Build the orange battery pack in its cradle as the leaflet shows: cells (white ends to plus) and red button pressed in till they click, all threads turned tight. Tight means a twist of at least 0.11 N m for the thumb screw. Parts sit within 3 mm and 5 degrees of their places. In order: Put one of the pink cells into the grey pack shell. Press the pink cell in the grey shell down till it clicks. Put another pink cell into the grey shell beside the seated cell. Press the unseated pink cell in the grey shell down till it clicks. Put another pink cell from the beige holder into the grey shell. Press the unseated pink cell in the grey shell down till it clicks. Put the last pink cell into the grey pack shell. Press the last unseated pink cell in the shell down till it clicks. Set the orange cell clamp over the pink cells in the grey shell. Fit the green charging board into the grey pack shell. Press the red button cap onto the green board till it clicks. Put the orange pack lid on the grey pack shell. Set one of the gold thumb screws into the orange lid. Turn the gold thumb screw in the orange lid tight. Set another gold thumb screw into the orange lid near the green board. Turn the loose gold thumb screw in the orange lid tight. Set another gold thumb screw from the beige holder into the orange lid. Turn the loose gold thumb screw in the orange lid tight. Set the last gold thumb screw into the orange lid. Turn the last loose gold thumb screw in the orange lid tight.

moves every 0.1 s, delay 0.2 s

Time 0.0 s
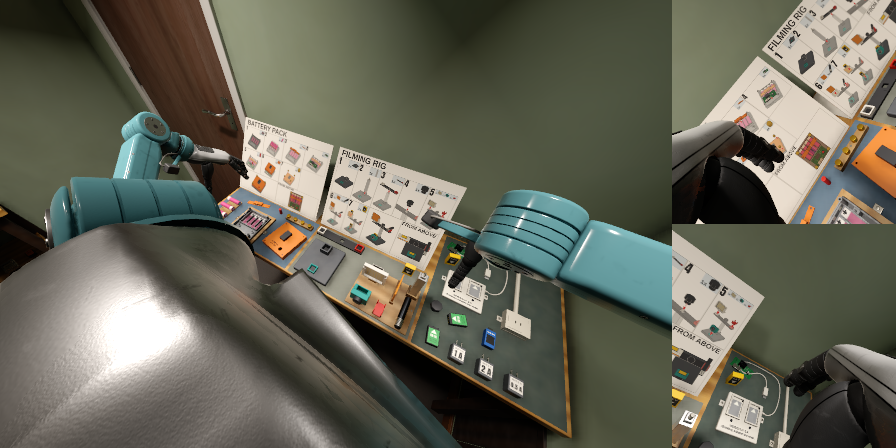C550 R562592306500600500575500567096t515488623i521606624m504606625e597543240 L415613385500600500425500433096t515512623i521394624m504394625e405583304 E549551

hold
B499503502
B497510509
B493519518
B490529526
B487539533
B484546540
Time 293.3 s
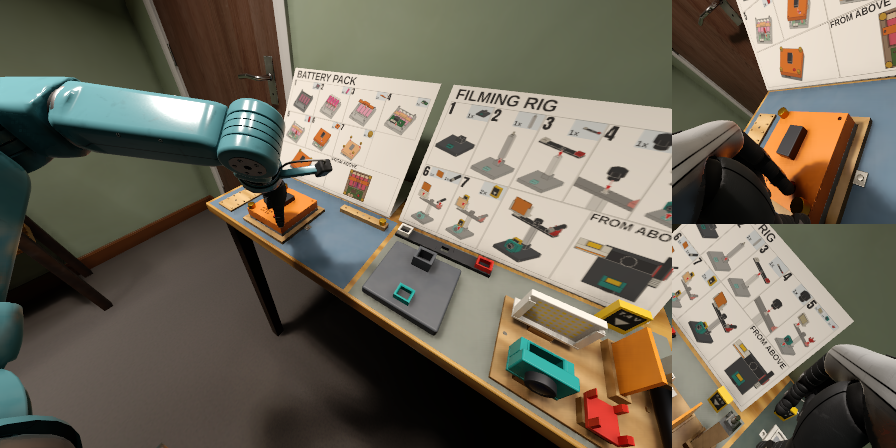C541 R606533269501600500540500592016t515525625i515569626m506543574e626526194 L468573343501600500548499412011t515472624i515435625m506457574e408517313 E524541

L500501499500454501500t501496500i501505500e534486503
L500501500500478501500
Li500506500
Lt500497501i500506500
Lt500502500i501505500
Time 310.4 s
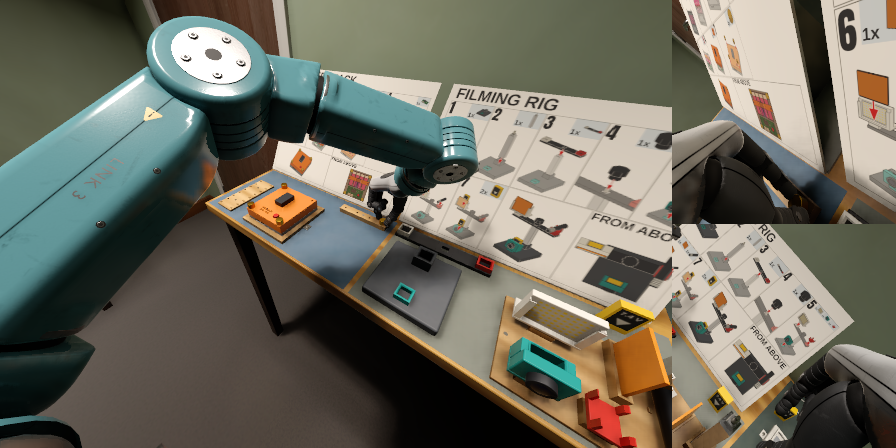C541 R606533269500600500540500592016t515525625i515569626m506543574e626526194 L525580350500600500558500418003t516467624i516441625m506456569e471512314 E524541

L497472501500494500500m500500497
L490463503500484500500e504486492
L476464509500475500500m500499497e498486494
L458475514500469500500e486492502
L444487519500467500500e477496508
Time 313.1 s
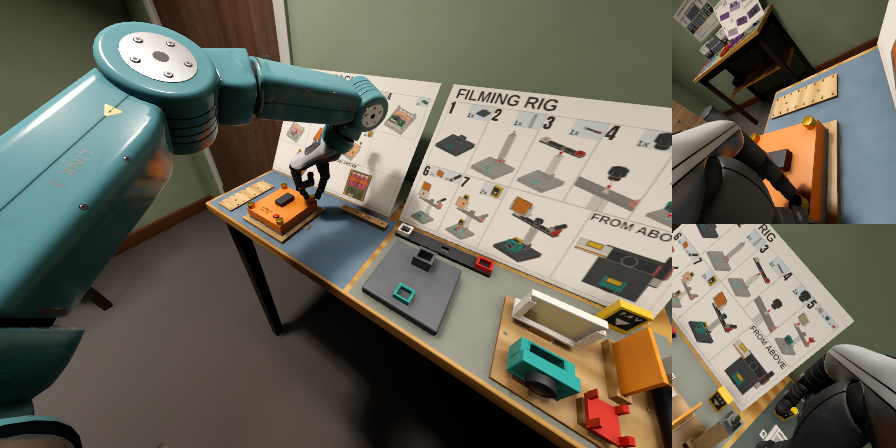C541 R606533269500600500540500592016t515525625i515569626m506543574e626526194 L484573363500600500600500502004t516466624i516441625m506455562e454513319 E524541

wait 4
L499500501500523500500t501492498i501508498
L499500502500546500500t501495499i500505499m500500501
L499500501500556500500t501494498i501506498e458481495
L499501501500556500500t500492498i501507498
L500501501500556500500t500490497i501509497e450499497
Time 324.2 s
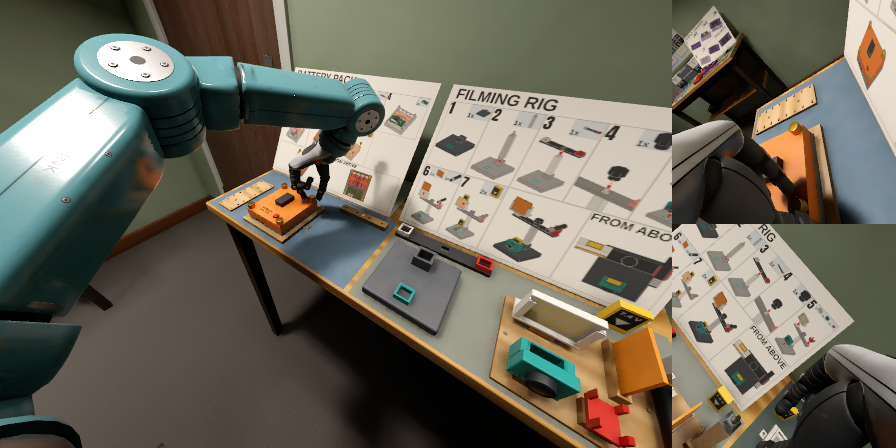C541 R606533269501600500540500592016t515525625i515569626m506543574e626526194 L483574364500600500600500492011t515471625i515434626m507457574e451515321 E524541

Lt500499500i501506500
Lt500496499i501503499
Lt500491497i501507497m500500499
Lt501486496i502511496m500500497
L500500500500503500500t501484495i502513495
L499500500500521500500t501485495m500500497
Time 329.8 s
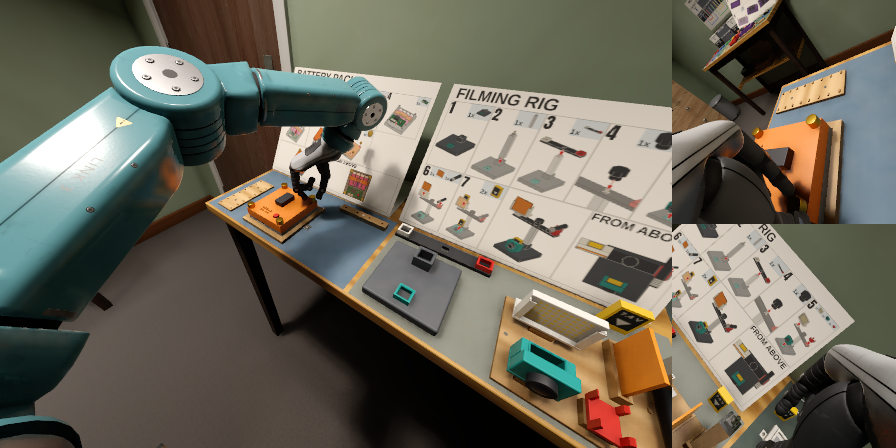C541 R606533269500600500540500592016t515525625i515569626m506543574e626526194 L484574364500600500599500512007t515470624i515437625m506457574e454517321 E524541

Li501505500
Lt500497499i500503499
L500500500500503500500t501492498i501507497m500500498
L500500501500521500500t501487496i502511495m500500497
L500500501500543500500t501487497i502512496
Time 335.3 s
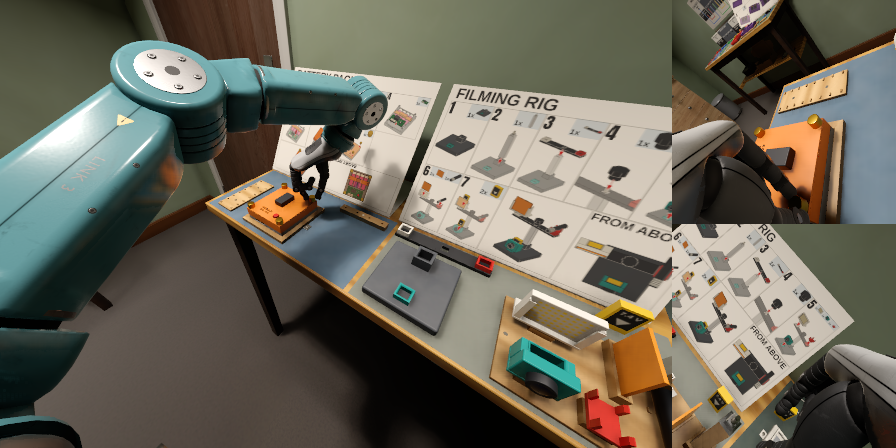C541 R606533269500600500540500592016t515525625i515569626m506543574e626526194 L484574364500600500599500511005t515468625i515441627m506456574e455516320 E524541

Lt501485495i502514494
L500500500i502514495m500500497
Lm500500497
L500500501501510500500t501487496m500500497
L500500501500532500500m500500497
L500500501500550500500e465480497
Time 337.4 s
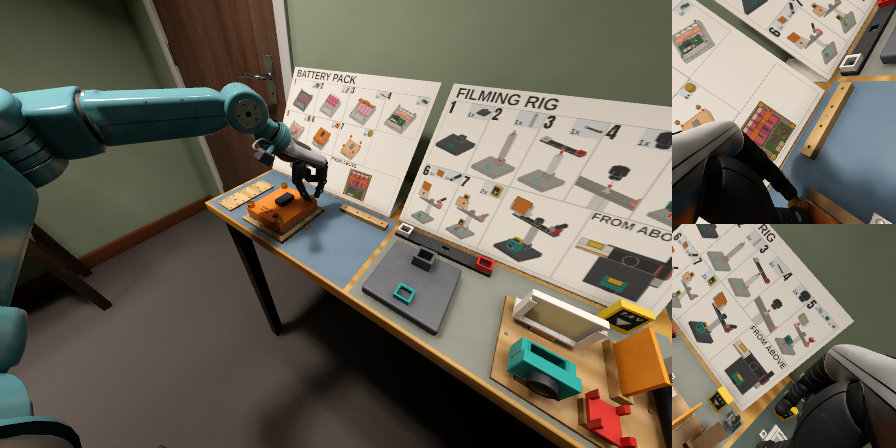C541 R606533269500600500540500592016t515525625i515569626m506543574e626526194 L484573364499600501414500449003t515467624i516442626m506455563e403523313 E524541

L500501499499556500500
L500501500500558501500
L500501499500558501500e566498517
L500501499500554501500t501490497i502511496
L500500499500534501500t500497499i500504499
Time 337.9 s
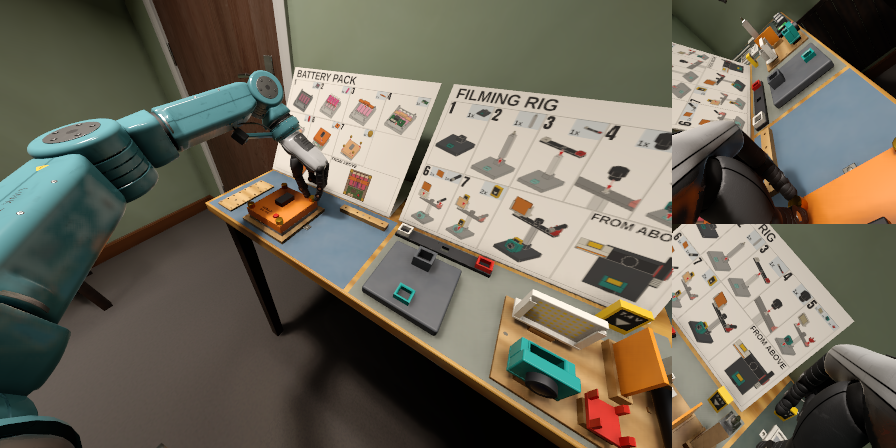C541 R606533269501600500540500592016t515525625i515569626m506543574e626526194 L484574364500600500408500540003t515466624i516442626m506455563e420534322 E524541

L500500499501510501500t500501500i500499500
L499500500501494502500i500498500
L499500501501485502500t500501500i500497500
L500500501500469501500t500501500i499497500e459498494
L500500501500453500500t500505500i499493500m500500502
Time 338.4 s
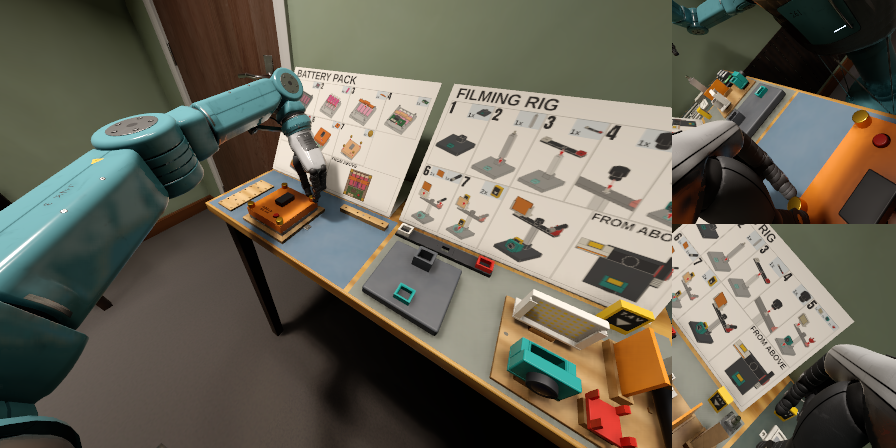C541 R606533269500600500540500592016t515525625i515569626m506543574e626526194 L484574363500600500434500575006t515469624i516440626m506455563e437533325 E524541

L499499500500445500500i499495500
L499499500501444499500t500502500m500501507e446494481
L500499501501446499500t500499500m500503506
L500499500500449499500m500501507
L500500500500452499500i500501500m500500505
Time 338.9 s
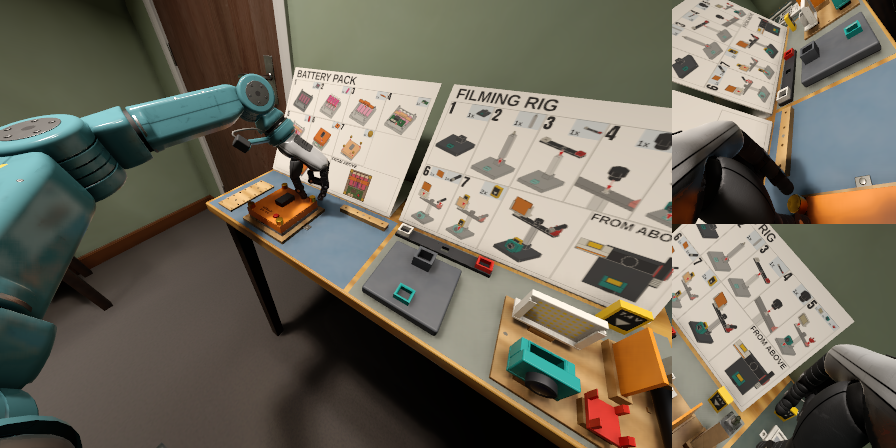C541 R606533269500600500540500592016t515525625i515569626m506543574e626527194 L484574364499600500400499499013t515473624i515434626m506456567e412532319 E524541

L500500500501453499500e488487491
L500499500501453499500m500500502
L500499500500452499500
L500500501500451499500m500500501
L500500501500448500500
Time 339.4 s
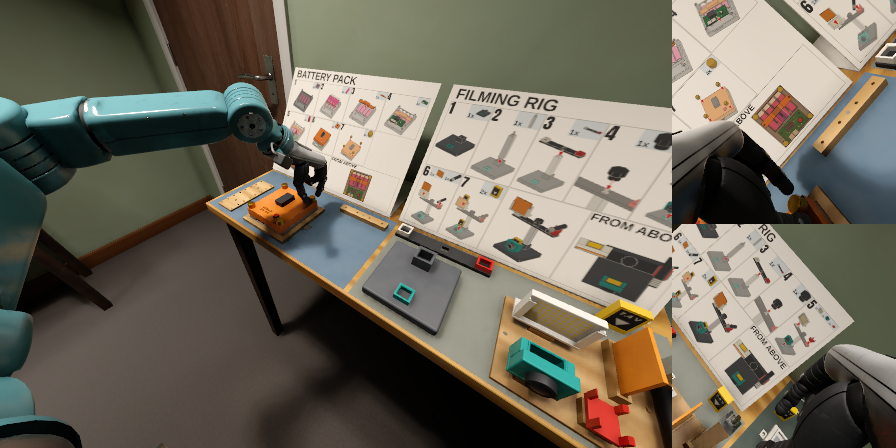C541 R606533269500600500540500592016t515525625i515569626m506543574e626527194 L484574364499600500437500423011t515472625i515434626m507457573e403526313 E524541

L500500501501445500500
L500499501501443500500e545486514
L500500500500443500500
L500500500500443501500
L500501499499443501500e553494507
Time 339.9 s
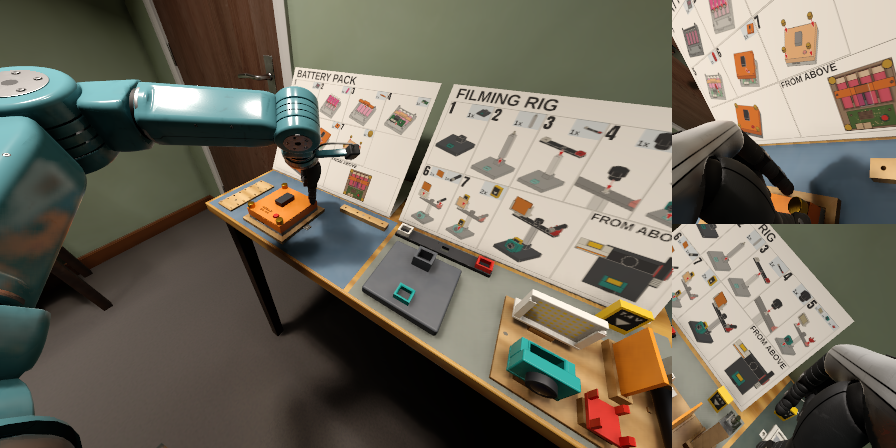C541 R606533269501600500540500592016t515525625i515569626m506543574e626526194 L484574364501600500517500402011t515472625i515435626m507457574e417520319 E524541

L500501498499444501500e555484500
L500500498500444501500e553483495
L500499499500444500500e549495496
L500500500500448500500t500497500i500505500
L501500500500468500500t500495500i501507500
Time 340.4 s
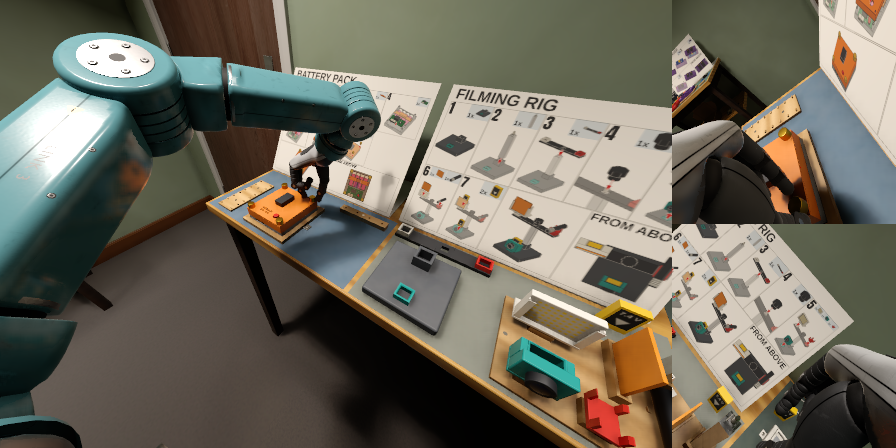C541 R606533269501600500540500592016t515525625i515569626m506543574e626526194 L483574364500600500596500473011t515472625i515435626m507457574e444515321 E524541

Lt500495500i501507500
Lt500495500i501507500
Lt500498499i500504499
Lt500493498i501508497m500500499
Lt501488496i502513495m500500497
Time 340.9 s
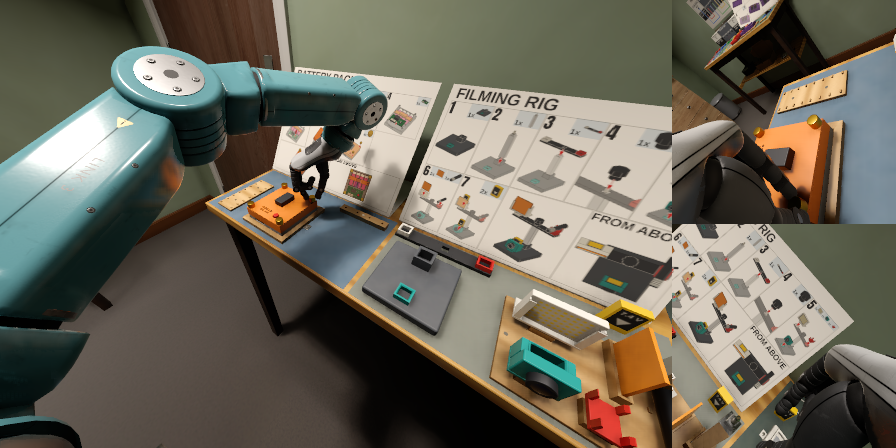C541 R606533269500600500540500592016t515525625i515569626m506543574e626526194 L484574364500600500599500512005t515468625i516440626m507457574e455517321 E524541

Lt501486496i502514495
Lt501486496i502514495m500500497
Lm500500497
Lm500500497
Lm500500497
hold
Lm500500497
hold
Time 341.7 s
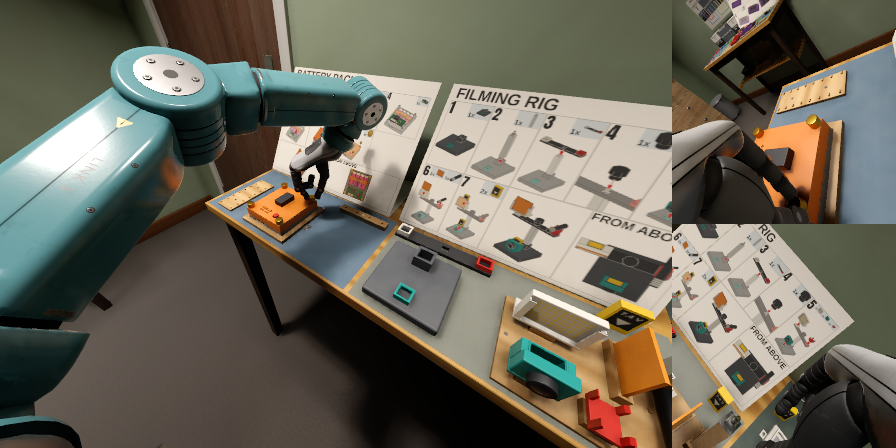C541 R606533269500600500540500592016t515525625i515569626m506543574e626526194 L483574364500600500599500511003t515467624i516442626m507456568e455517321 E524541

hold
L500499500500523500500m500500497
L500499500500546500500e469481498
L500500500500557500500
L500500500500558500500m500499499e456486496
L500500500500557500500
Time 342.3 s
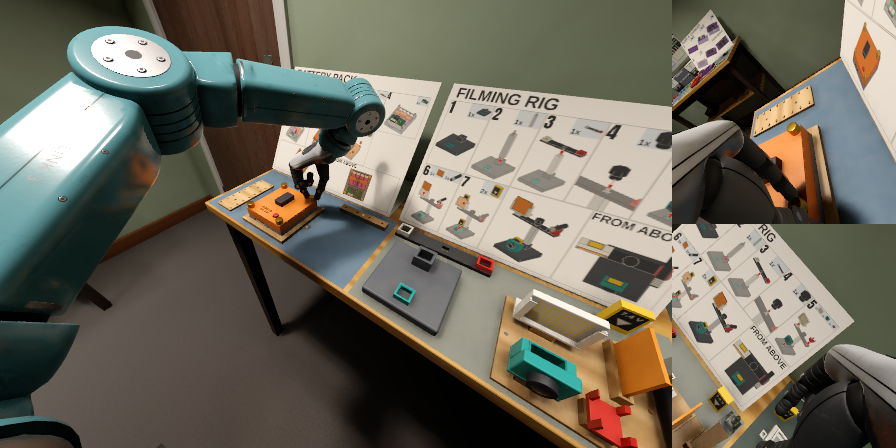C541 R606533268500600500540500592016t515525625i515569626m506543574e626526194 L484573364500600500595500469003t515467624i516442626m507456564e448514320 E524541

L500500500500557500500e450497493
L501500500500557500500
L501500500499558500500e448508489
L500500500499558500500
L500500500500556500500
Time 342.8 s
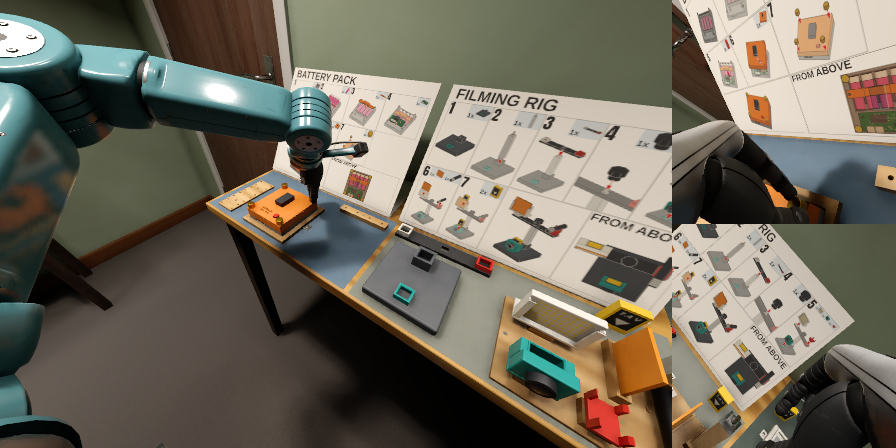C541 R606533269500600500540500592016t515525625i515569626m506543574e626527194 L484574364500600500521500402003t515467624i516442626m507455563e423511317 E524541

L500500500500552499500e469517491
L500500500499547499500
L500500500499544500500
L500500500500543500500
L501500500500543499500e503525508
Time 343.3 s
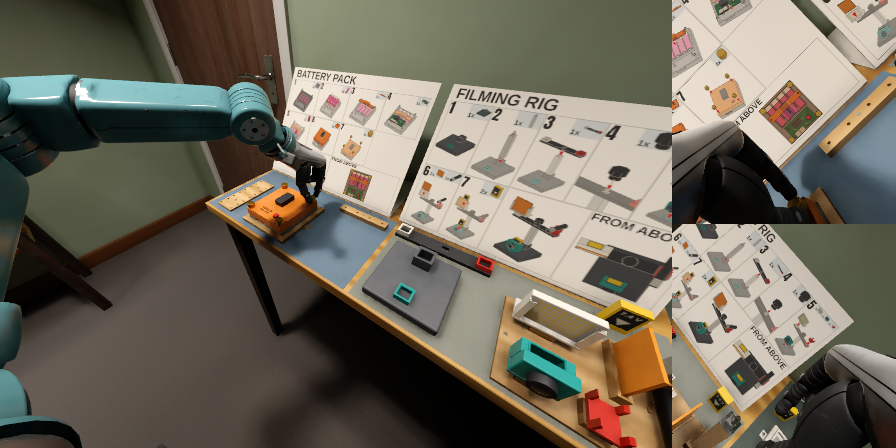C541 R606533269500600500540500592016t515525625i515569626m506543574e626526194 L484574364499600500439500421003t515467624i516442626m507455563e405518312 E524541

L500500500500547500500e511533513
L500501500500552500500
L500501500500555500500
L500500499500557500500
L500501499500558501500
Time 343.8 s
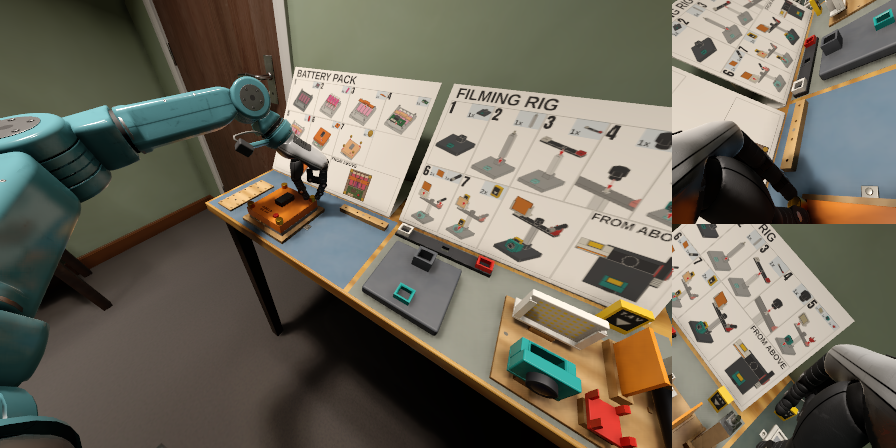C541 R606533269500600500540500592016t515525625i515569626m506543574e626526194 L484574364500600500400500502003t516467624i516442626m507455563e408531317 E524541

L500501499500558501500e573495514
L501500499500543501500t500494498i501506498
Lt499500500i500499500
L500500499500500502500t500501500
L500500500501490502500t500501500i500498500
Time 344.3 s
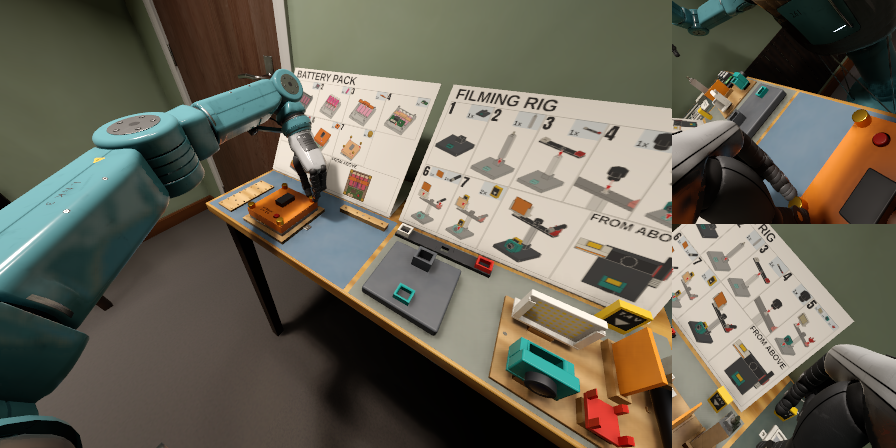C541 R606533269500600500540500592016t515525625i515569626m506543574e626526194 L484574364502600500438501579004t516468625i516442626m507455563e437533325 E524541

L500500500501476501500t500501500i500498500
L499500501500460501500t500502500i499496500e448498492
L499500501500450500500t499504499i499494500m500499503
L499500500500447500500t499503500m500500505
L500499500500447499500t500501500m499501508e453492481
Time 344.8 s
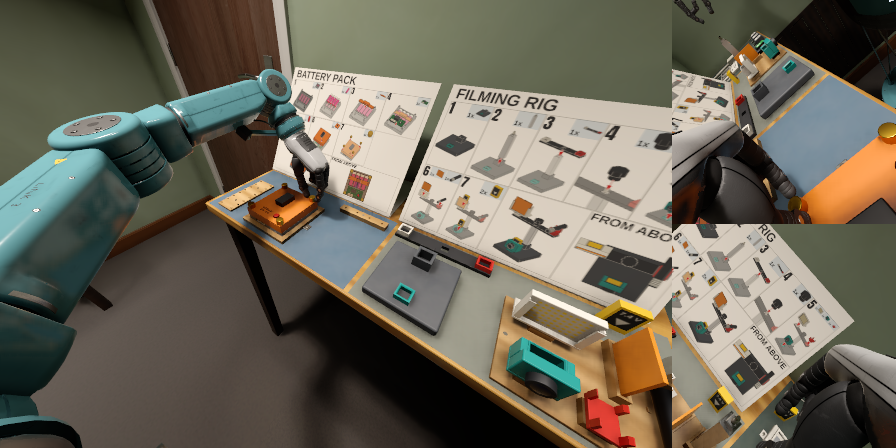C541 R606533269500600500540500592016t515525625i515569626m506543574e626526194 L484574364499600500412499547009t516471625i515438626m507455563e426532323 E524541

L499500500500448499500t500499500m499501505
L500500500501450499500
L500500500501452499500m500500502
L500499500500454499500m500500502
L500499500500454499500m500500502e502486498
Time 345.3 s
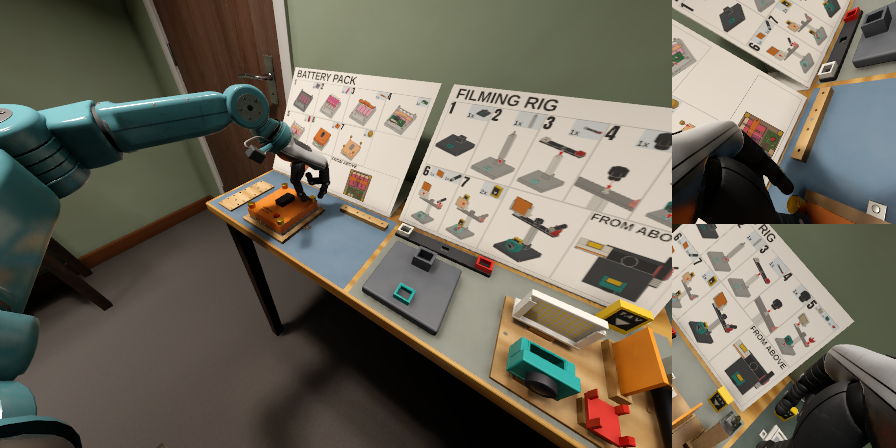C541 R606533269500600500540500592016t515525625i515569626m506543574e626527194 L484574364499600500410499457012t515472624i515434626m506456570e405528315 E524541

L500500500500453500500m500500502
L500500501501451500500m500500502
L500500501501449500500m500500502e531484511
L500500501500447500500
L499499500500446500500e544486512
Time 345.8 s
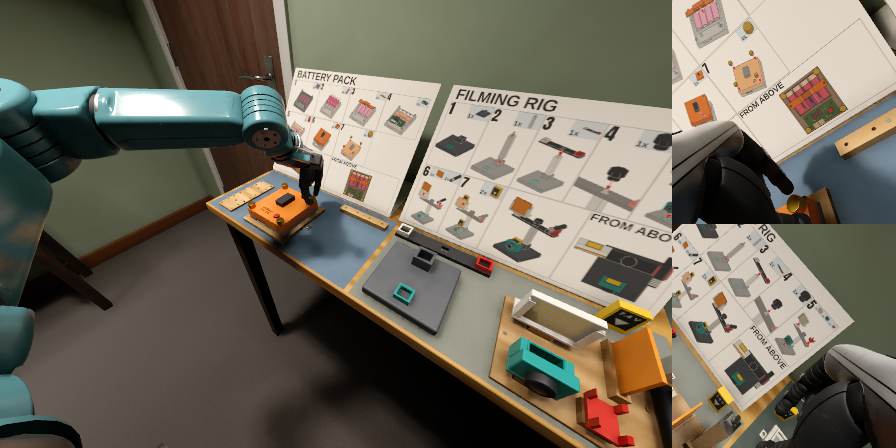C541 R606533269500600500540500592016t515525625i515569626m506543574e626527194 L484574364499600500464499407012t515472624i515434626m506456573e407522315 E524541

L500500500500446500500
L500500500500449501500
L500501499500466501500e532497505
L500501499500486501500
hold
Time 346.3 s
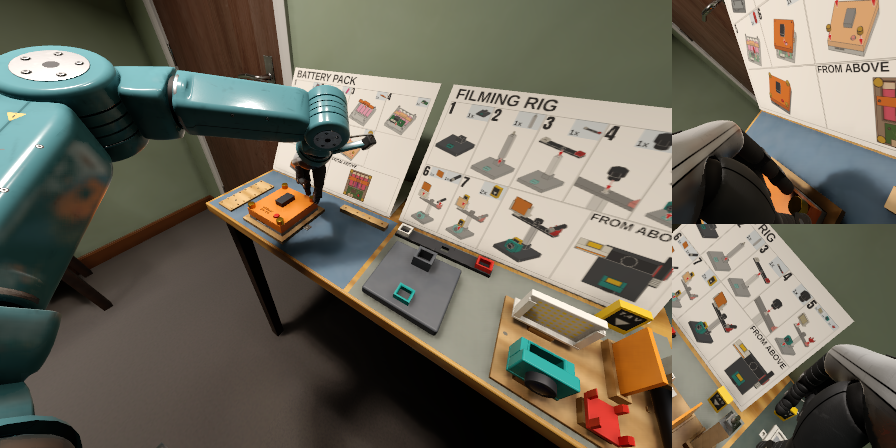C541 R606533269500600500540500592016t515525625i515569626m506543574e626526194 L484574364500600500560500420012t515472624i515434626m506456574e428516320 E524541

hold
hold
hold
Lt500498500i500504500
Lt500495500i501506500
Lt500495500i501507500
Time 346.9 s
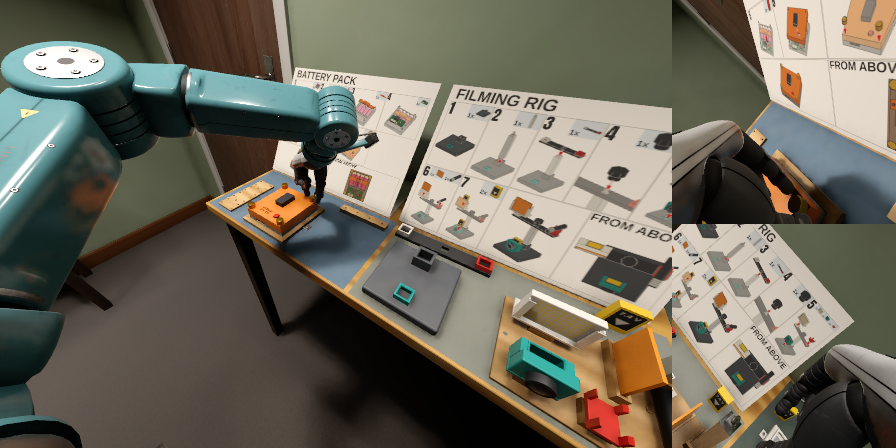C541 R606533269500600500540500592016t515525625i515569626m506543574e626527194 L484574364500600500565500424012t515472624i515434626m506456574e432516321 E524541

Lt500495500i501507500
Lt500495500i501507500
L500500500500503500500t500495498i501507497
L500500501500517500500t502484494i503517492m500500497
L500500501500533499500t503474488i505527486
